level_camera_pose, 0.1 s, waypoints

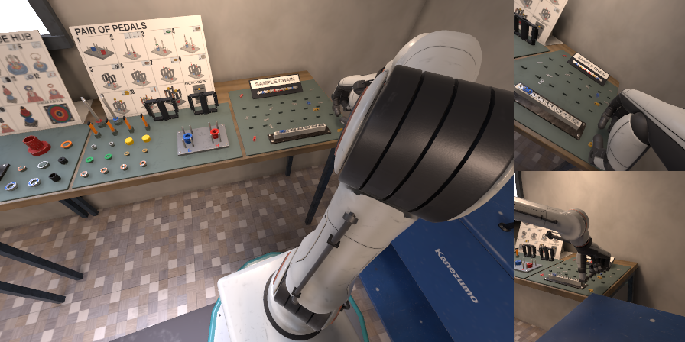R 277 464 594, -6 100 2, -22 -3 97, 4, tips 25 48 154, 26 85 156, 9 62 105, -14 57 93, -30 56 85. Base. Camera 510, -1 78 62, 100 1 0
R569616398494600502478497597004t500500500i500500500m500500500r500500500l500500500 B500500500

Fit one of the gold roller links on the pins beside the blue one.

R574617398495600502481497598004l499499499
